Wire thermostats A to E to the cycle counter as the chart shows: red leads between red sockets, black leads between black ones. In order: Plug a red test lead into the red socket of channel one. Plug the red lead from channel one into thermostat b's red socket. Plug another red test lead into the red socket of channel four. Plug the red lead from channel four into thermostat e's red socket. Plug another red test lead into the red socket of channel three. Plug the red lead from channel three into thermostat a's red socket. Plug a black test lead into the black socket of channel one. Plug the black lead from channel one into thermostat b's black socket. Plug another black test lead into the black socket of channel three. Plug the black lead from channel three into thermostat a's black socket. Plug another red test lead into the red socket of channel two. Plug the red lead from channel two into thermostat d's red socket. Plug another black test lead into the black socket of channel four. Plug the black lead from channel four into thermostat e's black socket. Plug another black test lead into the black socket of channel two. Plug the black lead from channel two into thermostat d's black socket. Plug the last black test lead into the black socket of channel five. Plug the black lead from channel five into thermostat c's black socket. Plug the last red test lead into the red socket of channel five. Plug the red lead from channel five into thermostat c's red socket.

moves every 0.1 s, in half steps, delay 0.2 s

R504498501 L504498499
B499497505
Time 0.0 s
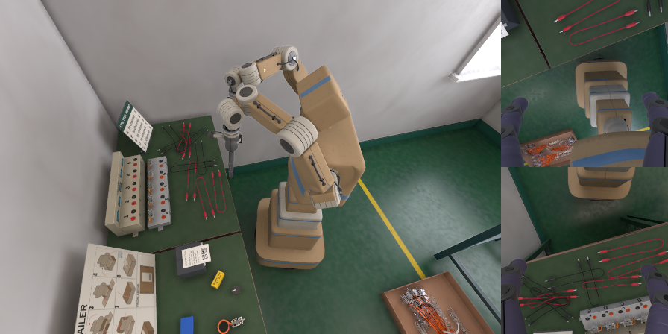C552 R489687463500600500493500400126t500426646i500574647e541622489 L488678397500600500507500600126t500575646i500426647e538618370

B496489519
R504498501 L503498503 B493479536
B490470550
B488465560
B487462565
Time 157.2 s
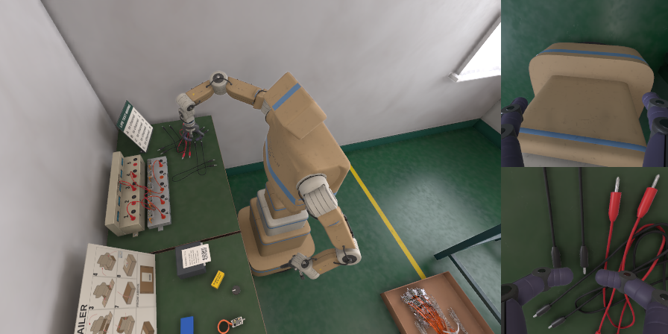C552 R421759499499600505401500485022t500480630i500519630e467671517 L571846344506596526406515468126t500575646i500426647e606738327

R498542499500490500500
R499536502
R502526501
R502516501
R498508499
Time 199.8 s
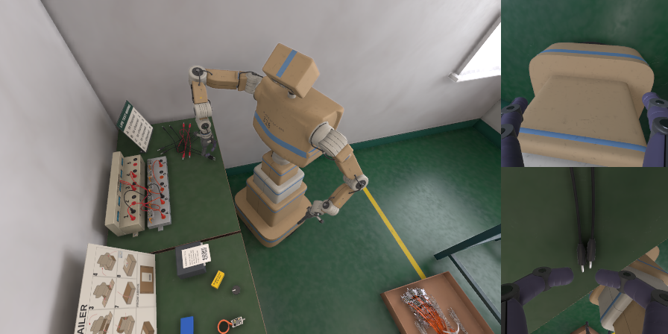C552 R449759474505600497550500587022t500481630i500519631e438668524 L601846417496596526426515434126t500575646i500426647e640738416

R492508518
R481520532
R480530535
R482534530
R490534518500498500500
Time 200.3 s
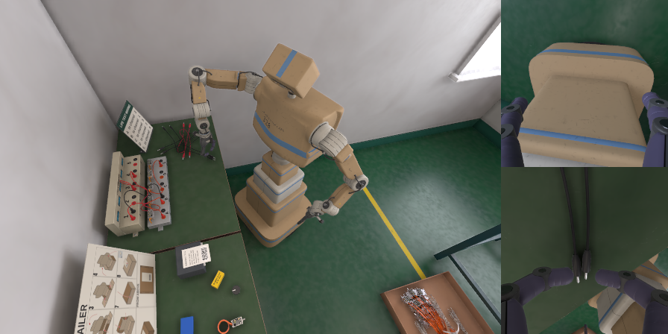C552 R446762478505600497550500587022t500481630i500519631e437669527 L601846417496596526426515434126t500575646i500426647e640738416

R497532509
R501524503
R502516501
R503508499
R504502499
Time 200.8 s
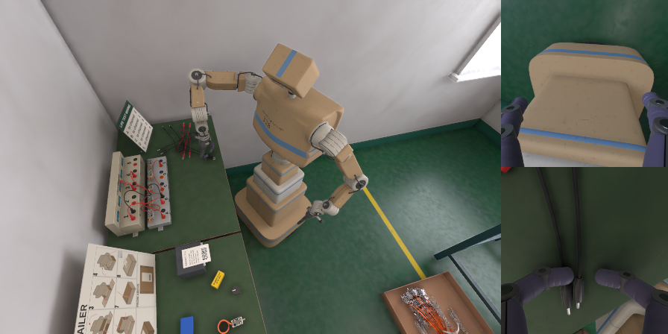C552 R444771481505600498549499587022t500481630i500519631e436675529 L600846417496596526426515434126t500575646i500426647e640738416

R509500499
R514500496500500500500
R516500495t500499502
R518500496
R518500496
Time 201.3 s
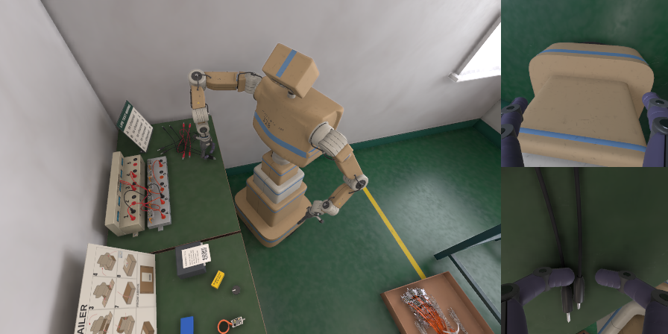C552 R445771480504600497549500587021t500482629i500519631e436676529 L600846417496596526426515434126t500575646i500426647e640738416

R517500493
R517500493
R515500494t500498502
R506502500
R501504503
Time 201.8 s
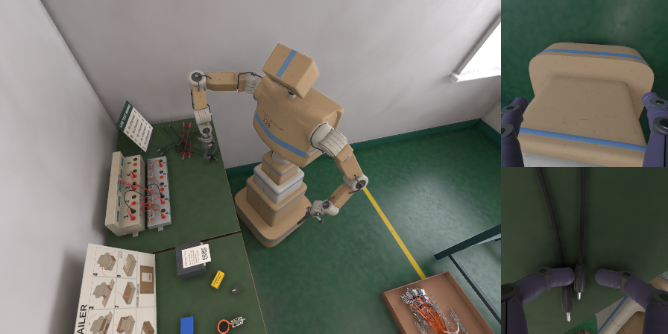C552 R448771478504600497550500587021t500482629i500519631e436676527 L600846417496596526426515434126t500575646i500426647e640738416

hold
Rt500497503
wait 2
Rt500503501i500495500
R501506504
Rt500503501i500495500
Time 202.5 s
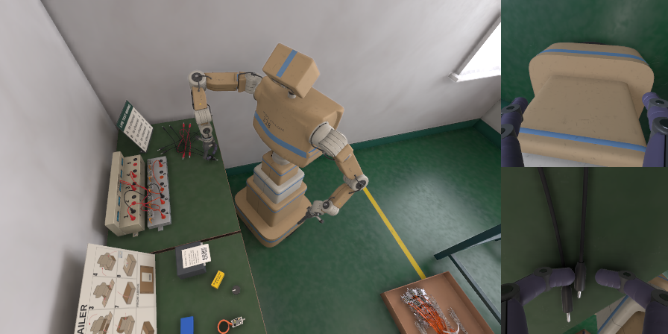C552 R449771478504600497549501587021t500482629i500519631e436676526 L601846417496596526426515434126t500575646i500426647e640738416

Rt500498501i500495500
Ri500495500
Ri500495500
R503504505i500495500
Ri500495500
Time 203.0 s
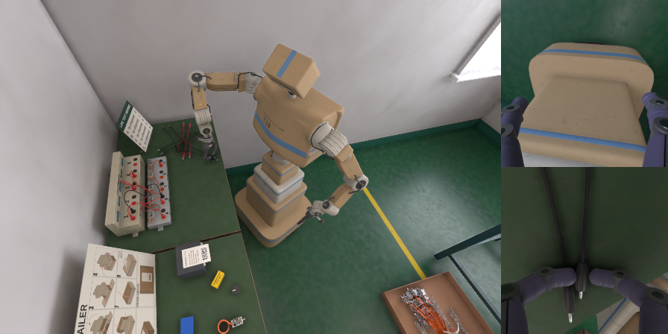C552 R448771478504600497549501587012t500483628i500512631e436676526 L601846417496596526426515434126t500575646i500426647e640738416

Ri500495500
Rt500501501i500498499
Rt500504500i500495497
Rt500506499i500493495
Rt500506499i500492495
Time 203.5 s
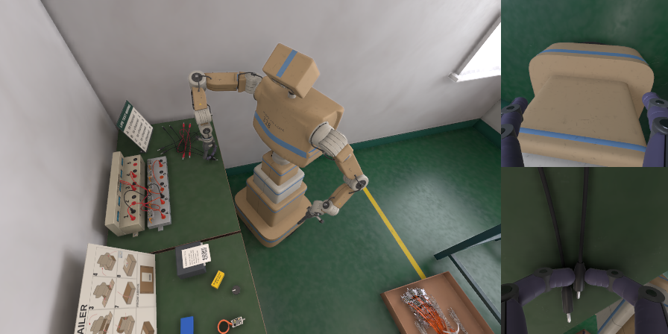C552 R449771478504600497549501587009t500482629i500507631e436676526 L601846417496596526426515434126t500575646i500426647e640738416

hold
hold
hold
hold
hold
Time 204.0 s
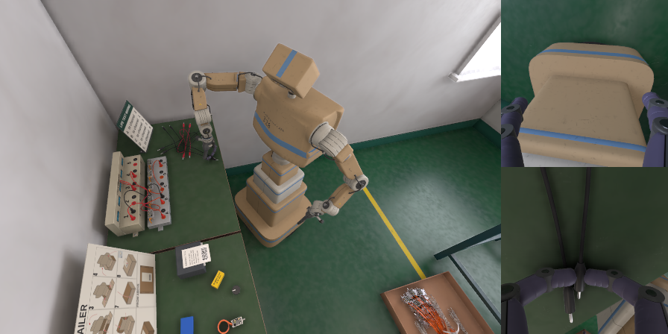C552 R448771478504600497549501587006t500484628i500507630e436676526 L601846417496596526426515434126t500575646i500426647e640738416

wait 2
R504500508
R504492508
R501472504501500503500
R496442501500498506500
R494428498499496508500
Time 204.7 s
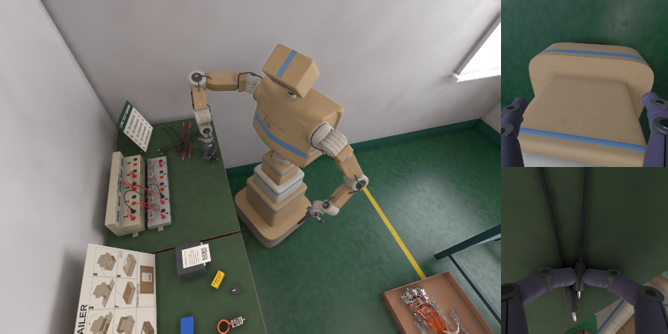C552 R449771478505600497549500587006t500484629i500506630e436676527 L600846417496596526426515434126t500575646i500426647e640738416

R493432496501496511500e507452498
R493452496e509460492
Re503482497
R499494502499500502500
hold
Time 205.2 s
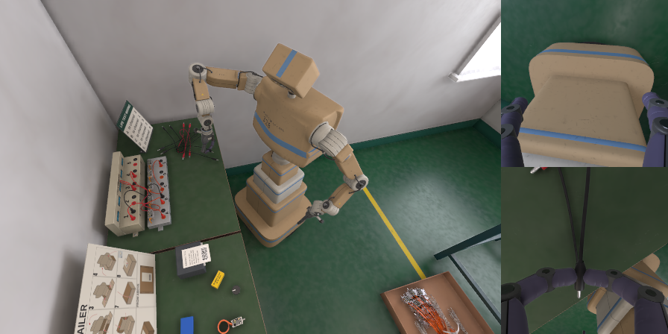C552 R447756477497600497547504588006t500484629i500506630e438665527 L601846417496596526426515434126t500575646i500426647e640738416

R501498503500500500500
R498486499501498503500t500510496i500486492e504484495
R492462497500498506500t500515492i500480486e513458492
R487436494500496513500t500516491i500477483e518442496
R482412492501494517500t500516490i500476481e527428496
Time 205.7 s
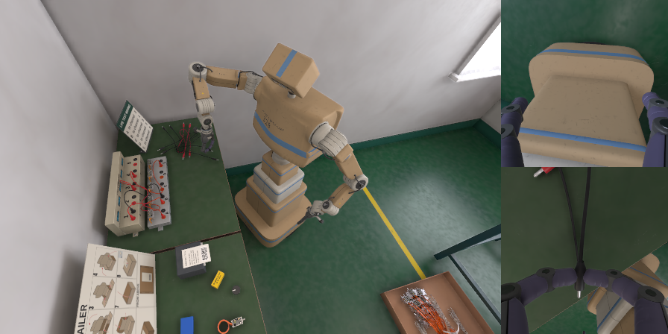C552 R446754477496600497546504588005t500485629i500507630e438663527 L600846417496596526426515434126t500575646i500426647e640738416

R476398490500492519500e537416497
R477396488499492521500e546414496
R477396488501494522500i500475481e548420495
R476396490501494522500e556424495
R476396490501492522500e555432499
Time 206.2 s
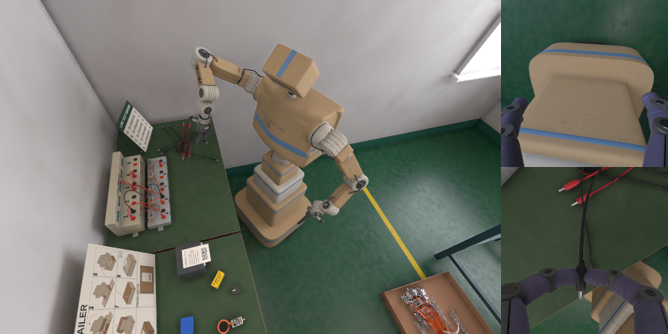C552 R440732475481598496540512591004t500486630i500507631e446643527 L601846417496596526426515434126t500575646i500426647e640738416

R478396491502492520500e559438499
R478394491503494522500e566440497
R479394493503494522500e563450495
R482394492503494522500e554460495
R482392492503494522500e555464493
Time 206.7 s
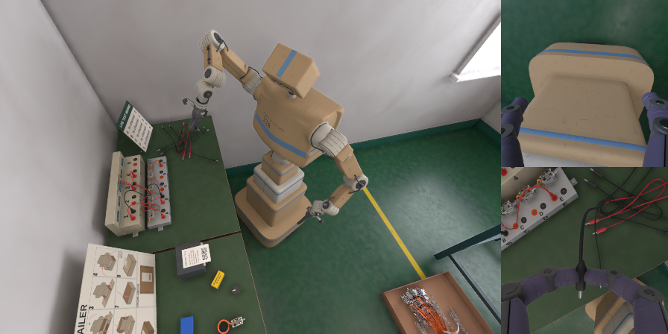C552 R433703471462592496531517593004t500486630i500507631e462625527 L600846417496596526426515434126t500575646i500426647e640738416

R483392494503494522500e556468491
R483392494503494522500e556472489
R485392493503494524500
R485396493504494525500
R485398493504494525500
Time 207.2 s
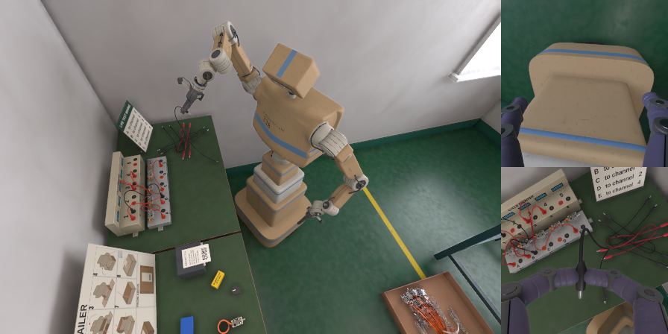C552 R428674469445583495522520596004t500486630i500507631e477615525 L601846417496596526426515434126t500575646i500426647e640738416

R487408494504494525500
R491426495503494522500
R492450497503496518500
R494470498502498513500
hold
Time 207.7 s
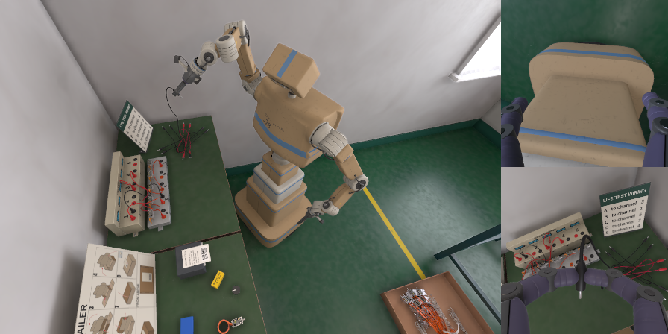C552 R424649466429571495512520597004t500486630i500507631e490612520 L601846417496596526426515434126t500575646i500426647e640738416

hold
hold
R501498504
hold
R500498506t500515491i500475480
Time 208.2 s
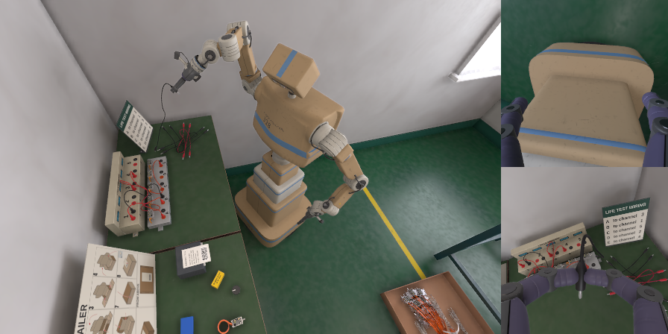C552 R423646466425566495510519598004t500486630i500507631e492611519 L601846417496596526426515434126t500575646i500426647e640738416

hold
R500498506
hold
hold
hold
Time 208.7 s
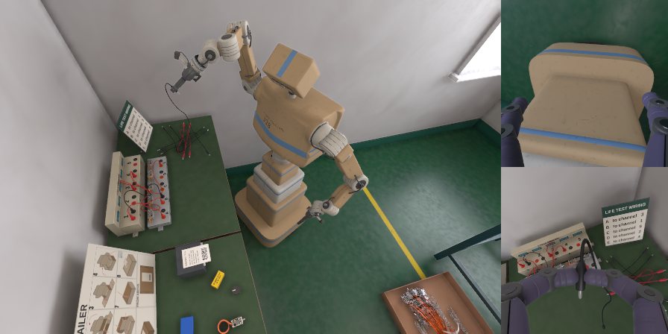C552 R423646466425566495510519598004t500486630i500507631e492611519 L601846417496596526426515434126t500575646i500426647e640738416

hold
hold
hold
hold
hold
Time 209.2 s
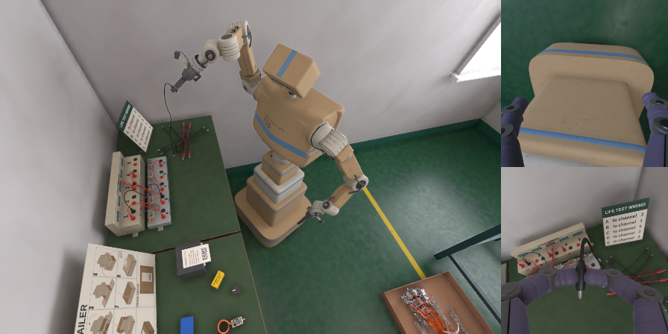C552 R423646466425566495510519598004t500486630i500507631e492611519 L601846417496596526426515434126t500575646i500426647e640738416

hold
hold
hold
Ri500475479
hold
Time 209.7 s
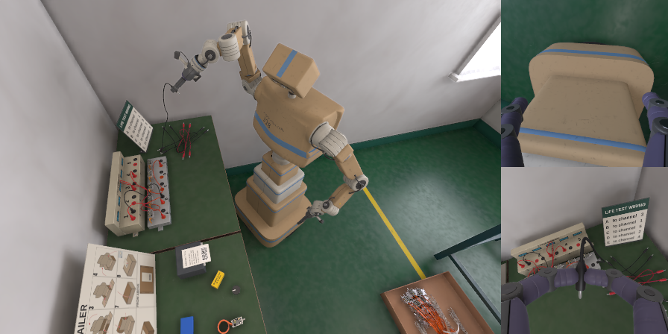C552 R423646466425566495510519598004t500486630i500507631e492611519 L601846417496596526426515434126t500575646i500426647e640738416

hold
hold
hold
hold
hold
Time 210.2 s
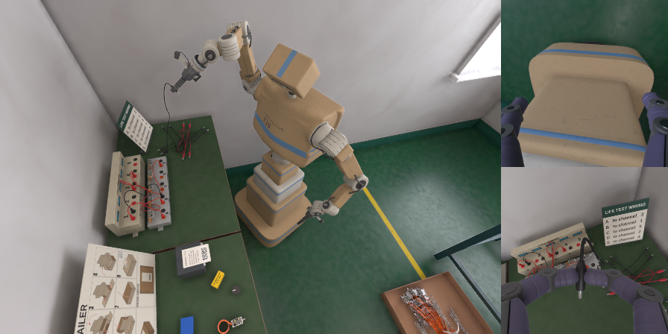C552 R423646466425566495510519598004t500486630i500507631e492611519 L601846417496596526426515434126t500575646i500426647e640738416

hold
hold
hold
hold
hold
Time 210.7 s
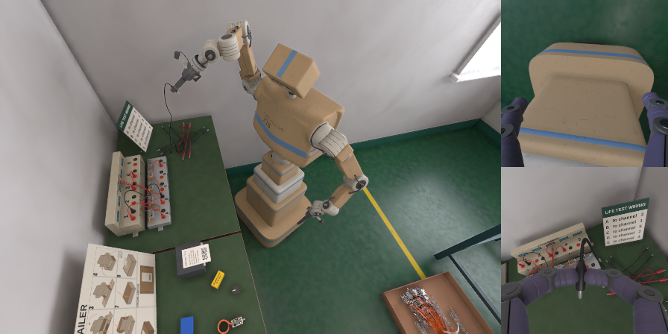C552 R423646466425566495510519598004t500486630i500507631e492611519 L601846417496596526426515434126t500575646i500426647e640738416

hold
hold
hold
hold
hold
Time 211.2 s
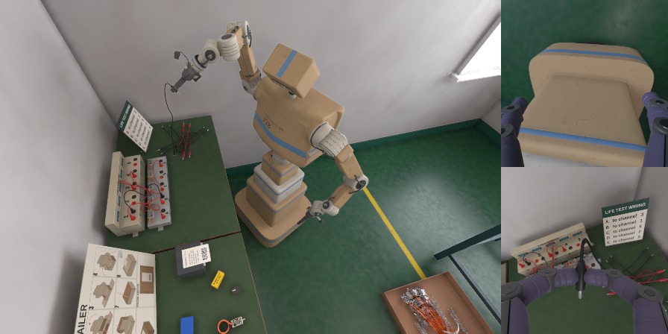C552 R423646466425566495510519598004t500486630i500507631e492611519 L601846417496596526426515434126t500575646i500426647e640738416

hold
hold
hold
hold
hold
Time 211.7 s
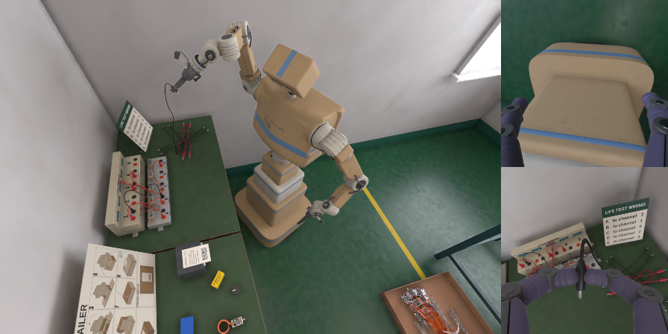C552 R423646466425566495510519598004t500486630i500507631e492611519 L601846417496596526426515434126t500575646i500426647e640738416

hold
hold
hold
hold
Rt500515492i500475478
